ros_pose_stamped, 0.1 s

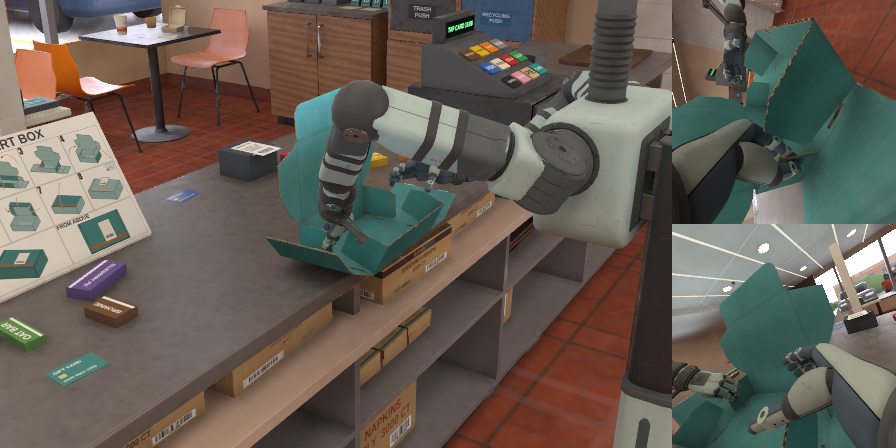R 489 -109 1055, -1 99 -17, 98 4 18, 76, tips 12 -5 105, 18 84 105, 3 83 105, -11 84 102. L 535 142 988, 47 6 -88, -15 99 -1, 0, tips 12 -31 104, 17 -42 105, 3 -45 105, -10 -47 102. Base. Camera -327 1323 1654, 53 -75 -39, -82 -58 -2
right_pose: {position: {x: 0.4889, y: -0.1089, z: 1.0548}, orientation: {x: -0.486, y: -0.591, z: -0.491, w: 0.416}}
right_gripper: {position: 0.0760}
right_thumb: {thumb_x: 0.0123, thumb_y: -0.0051, thumb_z: 0.1048}
right_index: {index_x: 0.0178, index_y: 0.0836, index_z: 0.1051}
right_middle: {middle_x: 0.0033, middle_y: 0.0833, middle_z: 0.1054}
right_ring: {ring_x: -0.0107, ring_y: 0.0835, ring_z: 0.1023}
left_pose: {position: {x: 0.5350, y: 0.1423, z: 0.9877}, orientation: {x: -0.072, y: 0.966, z: 0.012, w: 0.246}}
left_gripper: {position: 0.0000}
left_thumb: {thumb_x: 0.0124, thumb_y: -0.0312, thumb_z: 0.1044}
left_index: {index_x: 0.0171, index_y: -0.0417, index_z: 0.1051}
left_middle: {middle_x: 0.0029, middle_y: -0.0451, middle_z: 0.1052}
left_ring: {ring_x: -0.0105, ring_y: -0.0465, ring_z: 0.1020}
base: {forward: 0.0000, left: 0.0000, turn_left: 0.000}

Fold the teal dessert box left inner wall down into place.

right_pose: {position: {x: 0.4887, y: -0.1089, z: 1.0520}, orientation: {x: -0.482, y: -0.595, z: -0.495, w: 0.411}}
right_gripper: {position: 0.0758}
right_thumb: {thumb_x: 0.0125, thumb_y: -0.0050, thumb_z: 0.1048}
right_index: {index_x: 0.0178, index_y: 0.0835, index_z: 0.1052}
right_middle: {middle_x: 0.0033, middle_y: 0.0835, middle_z: 0.1053}
right_ring: {ring_x: -0.0107, ring_y: 0.0835, ring_z: 0.1022}
left_pose: {position: {x: 0.5354, y: 0.1426, z: 0.9871}, orientation: {x: -0.073, y: 0.966, z: 0.012, w: 0.246}}
left_gripper: {position: 0.0004}
left_thumb: {thumb_x: 0.0152, thumb_y: -0.0415, thumb_z: 0.1008}
left_index: {index_x: 0.0168, index_y: -0.0367, index_z: 0.1027}
left_middle: {middle_x: 0.0030, middle_y: -0.0439, middle_z: 0.1047}
left_ring: {ring_x: -0.0100, ring_y: -0.0433, ring_z: 0.1011}
base: {forward: -0.0001, left: -0.0001, turn_left: 0.000}
